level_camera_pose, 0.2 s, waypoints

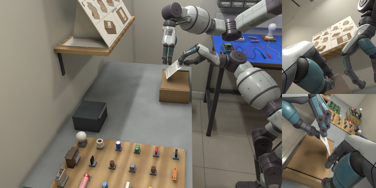R 148 530 1148, 1 100 0, -29 1 -96, 26, tips 22 35 153, 30 81 154, 6 81 154. L 200 493 1047, -86 50 13, 52 84 17, 0, tips 21 -47 152, 30 -63 155, 6 -64 154. Base. Camera 1467, -1 55 84, 100 1 0
R537633537501600500471501404026t500500500i500500500m500500500 L550623512414550513552584517000t500500500i500500500m500500500 B500500500

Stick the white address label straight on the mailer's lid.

L550627511411544514545589505000t499494498i499504498m500502499
